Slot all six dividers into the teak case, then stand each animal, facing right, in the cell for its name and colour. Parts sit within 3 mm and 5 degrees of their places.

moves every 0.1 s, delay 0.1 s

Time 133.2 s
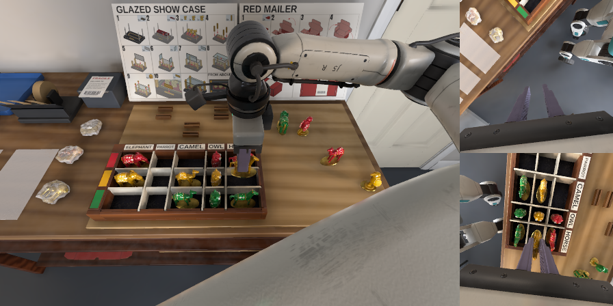C553 R506606319501600500499500600015e580547323 L384572248500600500580500440032e370533181 E475553

hold
hold
hold
R500508499
R500516499
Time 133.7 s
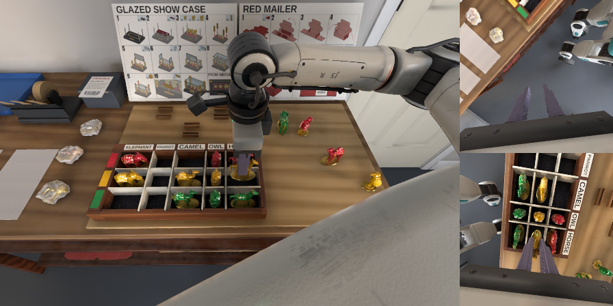C553 R506608319500600500500500600015e580549322 L384572248500600500580500440032e370533181 E475553

R500519499e501504499
R499518500
R500513500
R500509500500500500510
R500505500500500500509
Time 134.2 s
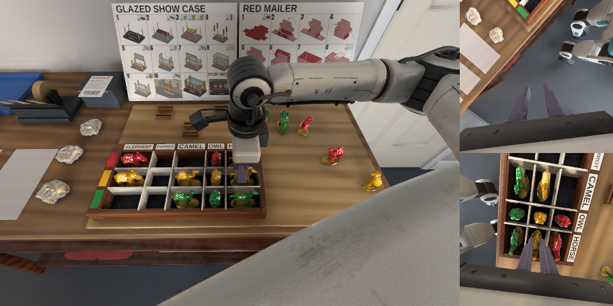C553 R506617319500600500500500600015e581551322 L384572248500600500580500440032e370533181 E475553

hold
hold
R500500500
hold
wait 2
R500487500
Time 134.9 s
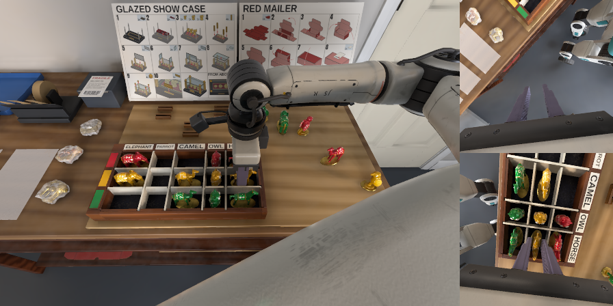C553 R506617319500600500500500600024e581552322 L384572248500600500580500440032e370533181 E475553

R502475501500501500500
R514472504500507500500
R526476507500516500513
R530485509500525500500
R527495509500532500500
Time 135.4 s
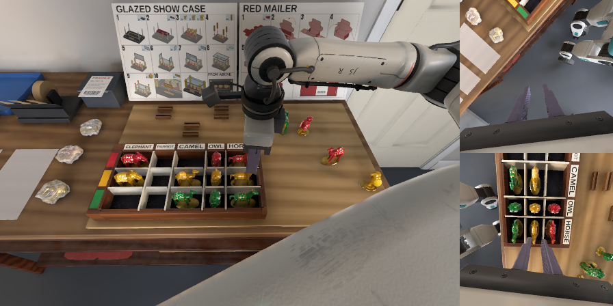C553 R513606321500600500516500599024e586547320 L384572249500600500580500440032e370533181 E475553

R525500508500535499500
R526501508500536499500
R526500508500536500500
R525500507500535500500
R525500507500535500500
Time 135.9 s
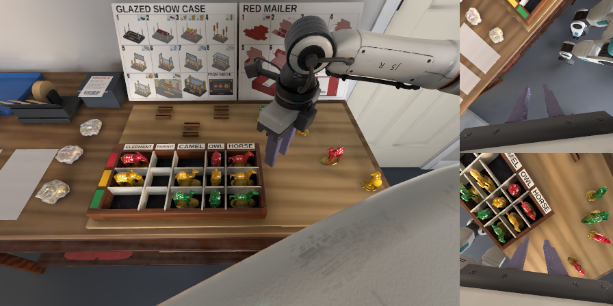C553 R528605325500600500574500567037e600545313 L384572248500600500580500440032e370533181 E475553

R526500508500535500500
R526500508500535500500
R525500508500536500500
R525500508500536500500
R525500508500535500500
